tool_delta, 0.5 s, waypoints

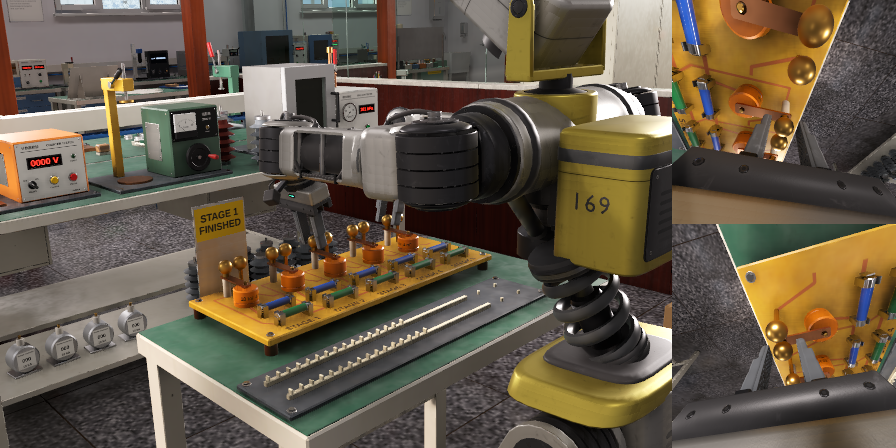R 100 398 1476, -18 97 -17, 67 0 -74, 35. L -58 398 1335, 18 97 17, -67 0 74, 35. Base. Camera 483, -1 27 96, 100 3 0

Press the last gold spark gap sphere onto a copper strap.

R493518454500503500525 L519476445501503500525 B500500500
